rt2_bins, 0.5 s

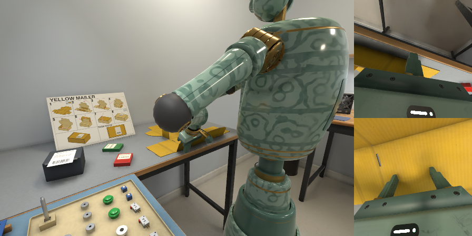R 429 -30 17, -34 6 -94, 18 98 0, 80. L 325 201 28, 38 -18 -91, 18 98 -11, 0. Base. Camera -108 780 374, 62 -74 -25, -77 -64 -1

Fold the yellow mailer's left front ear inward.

0 128 128 128 128 128 128 69 151 130 127 117 130 124 255 128 128 128
